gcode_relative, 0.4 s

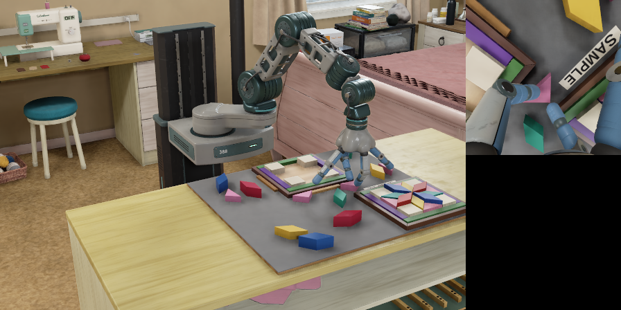R 569 220 47, 0 0 -100, 100 -8 0, 21, tips 0 -20 158, 124 0 138, 0 20 158, -124 0 138. Base. Camera 1927 -815 825, -83 40 -38, 44 90 -3

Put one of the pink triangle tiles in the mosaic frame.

G91 G1 X-0.2 Y0.0 Z-1.9 A0.0 B0.0 C0.0 S12.1
M100 (thumb) 0.0 4.8 -0.5
M100 (middle) 0.0 -5.3 -0.1
